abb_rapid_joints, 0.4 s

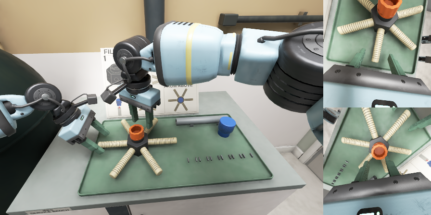R joints 139 3 -106 69 -67 84 100, 559 20 122, 2 -1 -100, 61 79 1, 46. L joints 120 45 -94 93 -68 66 131, 552 156 51, 0 -50 -87, -100 2 -1, 66. Torso joints 375. Base. Head -6 37. Camera 212 -7 431, 80 -8 -60, -10 -100 0
T_ROB_R: MoveAbsJ [139.2,2.5,-106.1,68.7,-67.4,83.7,99.8], vmax, fine, tool0;
T_ROB_R: g_MoveTo 46.2;
T_ROB_L: MoveAbsJ [120.5,45.2,-93.9,93.1,-67.5,65.5,131.1], vmax, fine, tool0;
T_ROB_L: g_MoveTo 65.7;
Set_torso [374.7];
Set_base [0.0,0.0,0.0];
Set_head [-5.7,36.7];

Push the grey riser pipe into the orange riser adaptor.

T_ROB_R: MoveAbsJ [137.9,15.1,-105.4,76.7,-75.1,79.8,55.5], vmax, fine, tool0;
T_ROB_L: MoveAbsJ [118.6,45.7,-89.2,92.8,-61.2,63.1,128.6], vmax, fine, tool0;
